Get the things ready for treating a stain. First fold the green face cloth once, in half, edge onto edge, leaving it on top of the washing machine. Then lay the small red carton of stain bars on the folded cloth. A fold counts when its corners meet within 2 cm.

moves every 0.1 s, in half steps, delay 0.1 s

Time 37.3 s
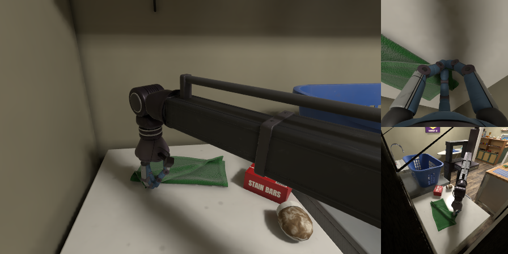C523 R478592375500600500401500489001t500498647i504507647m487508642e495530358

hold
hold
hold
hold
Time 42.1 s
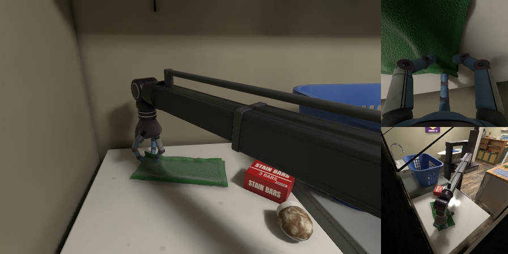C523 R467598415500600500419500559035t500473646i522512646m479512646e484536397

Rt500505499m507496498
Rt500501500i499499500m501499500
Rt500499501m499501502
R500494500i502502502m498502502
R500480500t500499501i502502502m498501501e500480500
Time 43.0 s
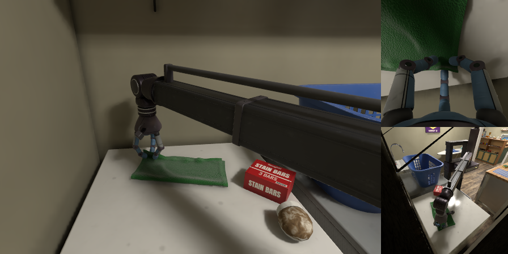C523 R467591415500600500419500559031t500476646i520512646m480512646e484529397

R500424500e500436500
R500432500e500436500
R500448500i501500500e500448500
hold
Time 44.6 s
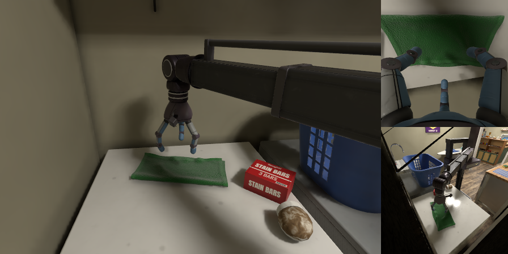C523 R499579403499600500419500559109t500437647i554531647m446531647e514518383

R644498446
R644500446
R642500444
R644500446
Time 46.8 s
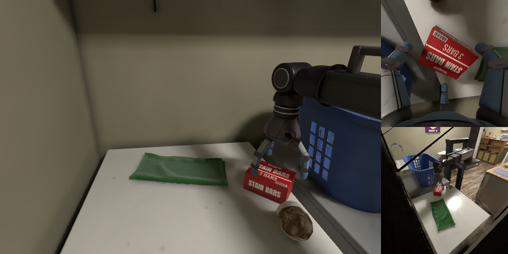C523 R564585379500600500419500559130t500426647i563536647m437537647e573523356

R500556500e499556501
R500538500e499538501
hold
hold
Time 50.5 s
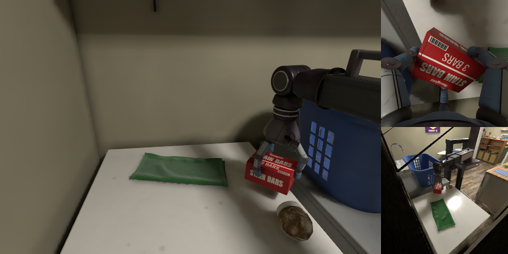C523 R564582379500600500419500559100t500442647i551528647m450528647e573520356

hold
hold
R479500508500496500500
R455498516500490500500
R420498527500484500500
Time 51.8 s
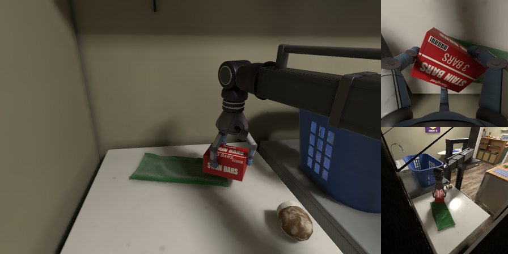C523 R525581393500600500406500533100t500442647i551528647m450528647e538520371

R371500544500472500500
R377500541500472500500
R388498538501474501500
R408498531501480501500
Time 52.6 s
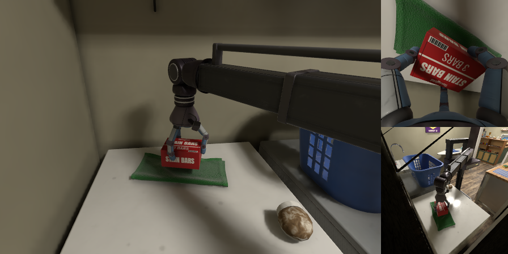C523 R497581402500600500401500512100t500442647i551528647m450527647e512520382

hold
hold
R500504500
R500516500e500518503
R500534500e500534503
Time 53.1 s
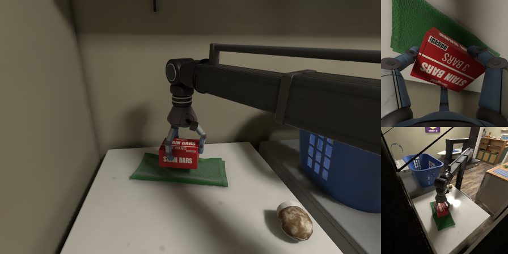C523 R497583402500600500401500512100t500442647i551528647m450527647e512520382

R500546500e500548503
R500546500e499548501
R500532500e499534501
Re499518501
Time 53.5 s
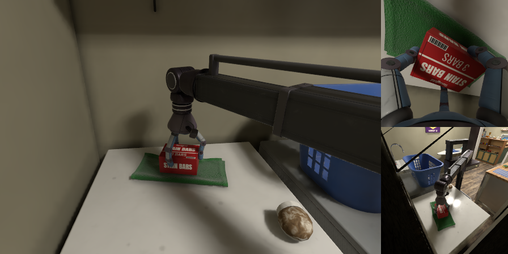C523 R497589403500600500401500512100t500442647i551528647m450527647e512527382

hold
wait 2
R500502500499500499500t500505500i493496500m506496500
Rt500501500i499500500m501500500
Rt500499500i501500500m499500500
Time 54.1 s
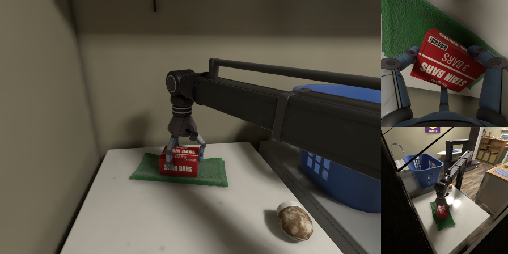C523 R497589402500600500401500512101t500441647i552528647m450528647e512528383

Rt500498500i501501500m499501500
Rt500497500i501501500m499501500
Rt500497500i502501500m498501500
Rt500493500i507504500m493505500
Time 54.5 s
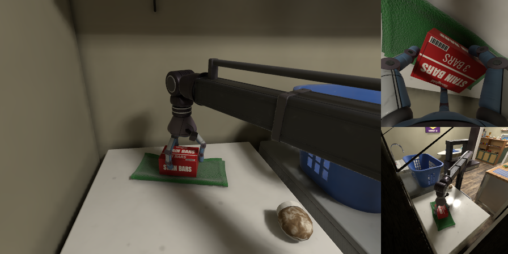C523 R497590402500600500401501512106t500438647i553529647m448529647e512528383

Rt500492500i507505500m492506500
hold
hold
Ri500501500
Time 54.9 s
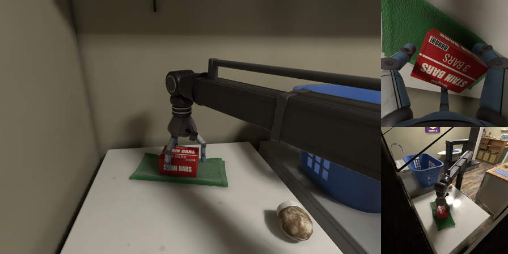C523 R497590403500600500401501512122t500431647i560534647m440534647e512528383

Ri500501500
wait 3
R500496500
R500486500e501486499
R500470500e501470499
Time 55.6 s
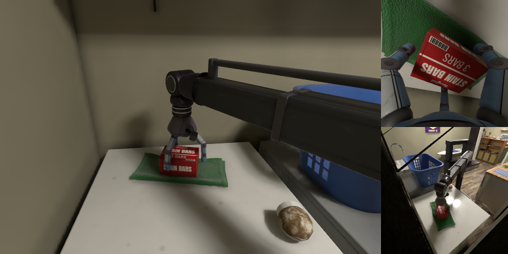C523 R497589403500600500401501512123t500430647i560534647m440534647e512528383

R500452500e501456499
R500434500e501444499
R500424500e501438499
R500422500e501436499
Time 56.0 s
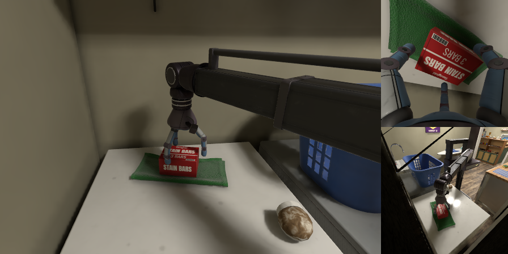C523 R497580403501600500401501512123t500430647i560534647m440534647e512520383

R501422499e501436499
R501424499e501436499
R500422500e501436499
R500422500e501436499
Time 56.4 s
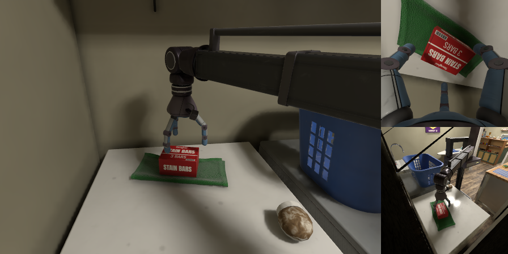C523 R497570402501600500401501512123t500430647i560534647m440534647e512510383

R500428500e500436500
R500442500e501442499
hold
R500480500
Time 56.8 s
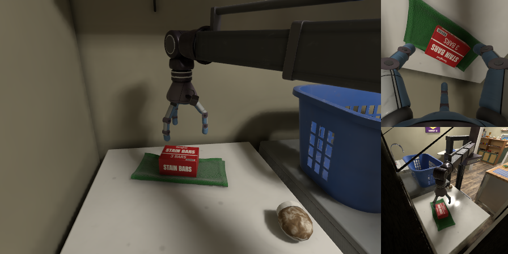C523 R497562402501600500401501512123t500430647i560534647m440534647e512501383

hold
hold
hold
hold
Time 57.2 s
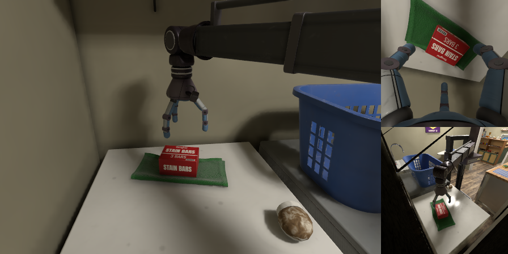C523 R497562402500600500401501512123t500430647i560534647m440534647e512500383

hold
hold
hold
hold
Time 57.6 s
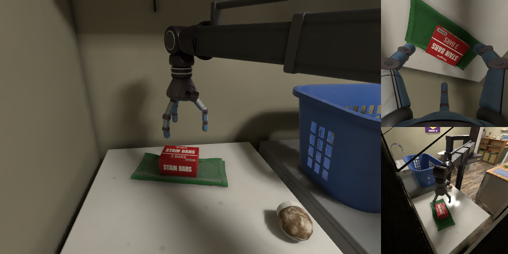C523 R497562402500600500401501512123t500430647i560534647m440534647e512500383

hold
hold
hold
hold
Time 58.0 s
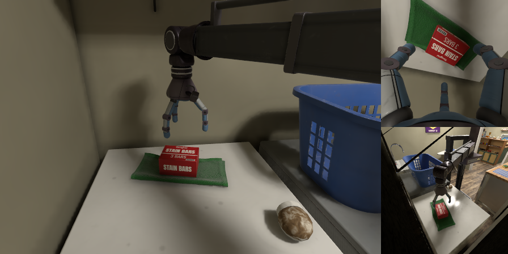C523 R497562402500600500401501512123t500430647i560534647m440534647e512500383

done
